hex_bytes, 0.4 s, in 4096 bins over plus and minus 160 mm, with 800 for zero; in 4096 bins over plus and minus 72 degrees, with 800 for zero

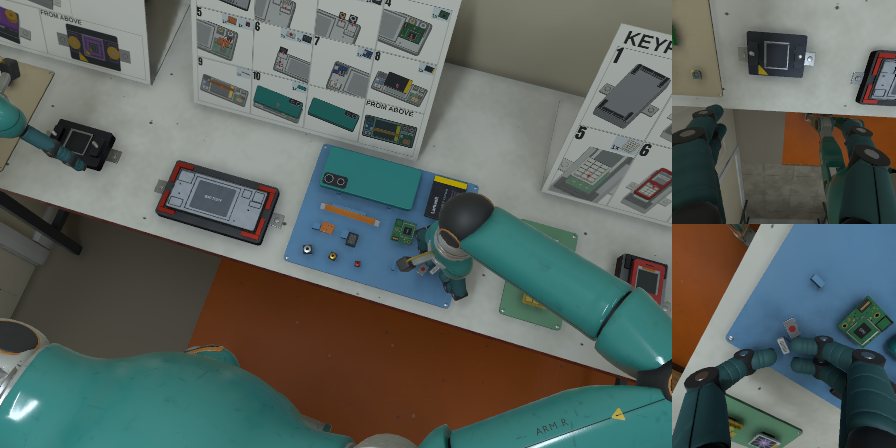R 158 931 246, 0 100 0, -39 0 92, 13, tips 0 -16 130, 12 14 131, -12 14 131. L -472 804 399, 1 100 0, 96 -1 -29, 126, tips 0 75 145, 12 -74 147, -12 -74 147. Base. Camera 1794, -1 94 33, 100 1 0

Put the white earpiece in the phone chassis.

800800800800800800FF580085A8008007AC7FE8007A5800800800800800800800000800800800800800800800800800800800800
